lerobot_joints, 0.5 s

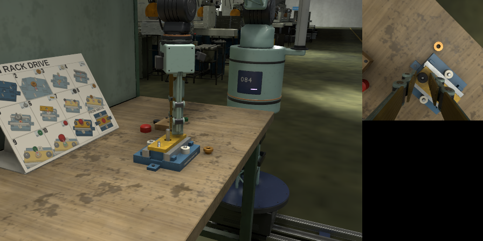R joints 2 58 78 0 44 -127, 964 -25 85, 0 0 -100, 82 58 0, 35. Torso joints 235. Base. Camera 1849 388 401, -87 -39 -30, -41 91 1
{"j1.pos": 1.5, "j2.pos": 57.9, "j3.pos": 78.1, "j4.pos": 0.0, "j5.pos": 43.9, "j6.pos": -127.0, "grip.pos": 20, "t1.pos": 235.4, "forward.pos": 0.0, "left.pos": 0.0, "turn_left.pos": 0.0}

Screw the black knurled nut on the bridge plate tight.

{"j1.pos": 1.5, "j2.pos": 57.9, "j3.pos": 78.1, "j4.pos": 0.0, "j5.pos": 43.9, "j6.pos": -126.5, "grip.pos": 9, "t1.pos": 235.4, "forward.pos": 0.0, "left.pos": 0.0, "turn_left.pos": 0.0}
